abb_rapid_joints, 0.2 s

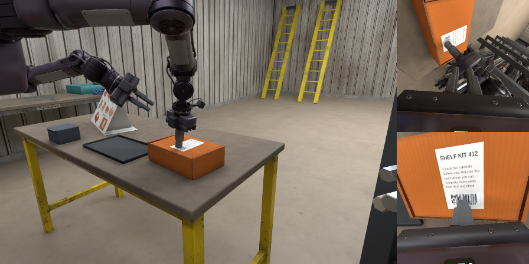R joints 94 70 -119 96 -58 5 -42, 454 -371 893, 7 16 -98, -38 -91 -17, 0. L joints 57 3 -77 97 -39 -41 15, 417 -278 1038, 36 -72 -60, 65 -26 71, 15. Torso joints 793. Base. Camera -288 -755 1181, 89 37 -28, 38 -93 -2
T_ROB_R: MoveAbsJ [94.4,70.5,-118.7,96.4,-57.9,5.3,-41.9], vmax, fine, tool0;
T_ROB_R: g_MoveTo 0.0;
T_ROB_L: MoveAbsJ [56.9,2.8,-76.6,96.7,-38.6,-41.3,15.5], vmax, fine, tool0;
T_ROB_L: g_MoveTo 15.2;
Set_torso [793.4];
Set_base [0.0,0.0,0.0];

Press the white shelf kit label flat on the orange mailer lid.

T_ROB_R: MoveAbsJ [95.9,69.8,-121.0,96.1,-56.8,5.9,-41.5], vmax, fine, tool0;
T_ROB_R: g_MoveTo 0.1;
T_ROB_L: MoveAbsJ [56.9,2.8,-76.6,96.5,-38.5,-41.2,15.3], vmax, fine, tool0;
Set_base [0.1,0.0,0.0];
